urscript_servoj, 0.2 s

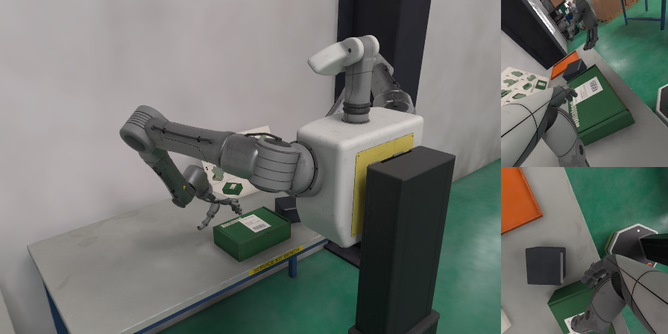R joints 96 64 -126 130 -145 36 84, 495 -226 979, 77 45 -45, -39 -22 -89, 64, tips 12 11 134, 25 91 136, 7 90 135, -12 91 132. L joints 92 44 -133 98 2 8 79, 574 85 925, -1 8 -100, -15 99 8, 104, tips 6 39 115, 25 -142 112, 7 -142 112, -12 -144 108. Torso joints 837. Base. Camera -603 810 1726, 74 -55 -39, -61 -80 -3
servoj([1.6705, 1.1252, -2.2064, 2.2673, -2.5290, 0.6324, 1.4602]) # right
rq_move(98) # right
set_thumb([0.012, 0.011, 0.134]) # right
set_index([0.025, 0.091, 0.136]) # right
set_middle([0.007, 0.090, 0.135]) # right
set_ring([-0.012, 0.091, 0.132]) # right
servoj([1.6028, 0.7671, -2.3165, 1.7095, 0.0332, 0.1425, 1.3763]) # left
rq_move(0) # left
set_thumb([0.006, 0.039, 0.115]) # left
set_index([0.025, -0.142, 0.112]) # left
set_middle([0.007, -0.142, 0.112]) # left
set_ring([-0.012, -0.144, 0.108]) # left
set_torso([0.837])
set_base([0.000, 0.000, 0.0000])

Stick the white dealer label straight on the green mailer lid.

servoj([1.6701, 1.1248, -2.2072, 2.2654, -2.5287, 0.6308, 1.4598]) # right
set_middle([0.007, 0.091, 0.135]) # right
servoj([1.5570, 0.9300, -2.2612, 1.7346, -0.0465, 0.2329, 1.3413]) # left
set_middle([0.006, -0.142, 0.112]) # left
set_base([0.000, 0.000, 0.0004])
